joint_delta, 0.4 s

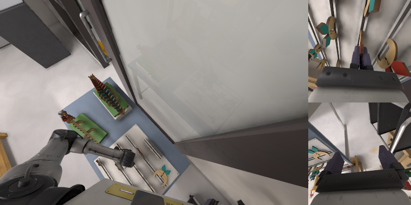R joints -66 21 19 133 -149 87 -140, -23 -370 184, -30 7 -95, -62 -77 14, 94. L joints 18 39 -98 116 23 -81 -32, 91 158 77, -16 10 -98, 82 -54 -19, 6. Torso joints 683. Camera 215 13 921, 36 9 -93, 24 -97 0

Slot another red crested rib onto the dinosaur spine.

L504503502518504486502494
